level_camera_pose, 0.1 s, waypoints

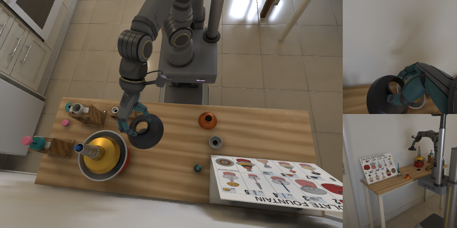R -131 490 143, 26 91 -33, -73 -4 -68, 41, tips 13 11 104, 18 65 105, 3 65 105. Base. Camera 823, -8 94 34, 100 8 0
R467622286526591467427496432041t500500500i500500500m500500500 B500500500

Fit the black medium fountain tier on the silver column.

R458619283526590466427495431027t501519497i499485498m501494499
